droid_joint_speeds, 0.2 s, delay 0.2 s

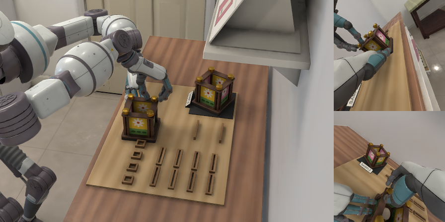R joints 146 10 -90 102 74 -74 71, 663 262 141, 1 3 -100, 90 44 2, 29, tips 21 33 153, 33 83 155, 9 83 155. L joints 15 77 31 135 87 -64 -13, 545 352 2, 18 6 -98, -65 76 -7, 35, tips 73 -128 92, 38 -177 120, 6 -189 126. Torso joints 284. Base. Camera 1351 -858 1114, -39 68 -62, 87 49 0

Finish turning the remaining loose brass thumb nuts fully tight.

[-0.02, 0.20, 0.18, 0.09, 0.28, 0.29, -0.82, 0.76, 0.000, 0.000, 0.000, 0.000, 0.000, 0.000, 0.000, 0.000, 0.000, 0.00, 0.03, -0.02, 0.00, -0.01, 0.02, 0.02, 0.83, 0.000, 0.000, 0.000, 0.000, 0.000, 0.000, 0.000, 0.000, 0.000, 0.001, 0.000, 0.000, 0.00]
